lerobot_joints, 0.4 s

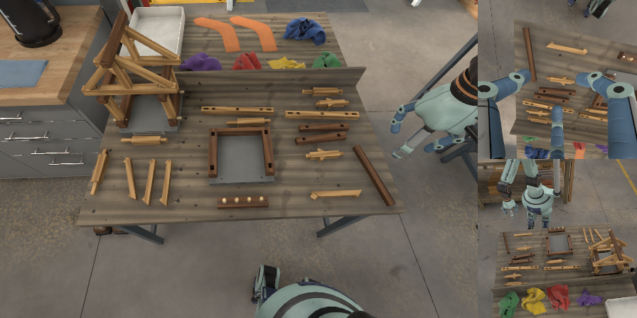R joints 8 2 110 1 60 -99, 392 -56 1102, 0 0 -100, 0 100 0, 66, tips 0 -48 147, 33 19 147, -33 19 147. Torso joints 283. Base. Head 16 62. Camera 34 228 1515, 45 13 -88, 28 -96 0
{"j1.pos": 8.4, "j2.pos": 2.3, "j3.pos": 110.1, "j4.pos": 1.2, "j5.pos": 60.2, "j6.pos": -98.9, "grip.pos": 47, "thumb_x.pos": 0.0, "thumb_y.pos": -48.5, "thumb_z.pos": 146.8, "index_x.pos": 32.5, "index_y.pos": 18.6, "index_z.pos": 147.0, "middle_x.pos": -32.5, "middle_y.pos": 18.6, "middle_z.pos": 147.0, "t1.pos": 282.9, "forward.pos": 0.0, "left.pos": 0.0, "turn_left.pos": 0.0, "pan.pos": 16.4, "tilt.pos": 61.8}

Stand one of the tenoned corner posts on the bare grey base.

{"j1.pos": 8.4, "j2.pos": 2.3, "j3.pos": 110.1, "j4.pos": 1.2, "j5.pos": 60.2, "j6.pos": -98.9, "grip.pos": 32, "thumb_x.pos": 0.0, "thumb_y.pos": -37.1, "thumb_z.pos": 145.8, "index_x.pos": 22.3, "index_y.pos": 13.3, "index_z.pos": 144.9, "middle_x.pos": -22.3, "middle_y.pos": 13.3, "middle_z.pos": 144.9, "t1.pos": 282.9, "forward.pos": -0.2, "left.pos": 0.0, "turn_left.pos": 0.0, "pan.pos": 16.4, "tilt.pos": 61.8}
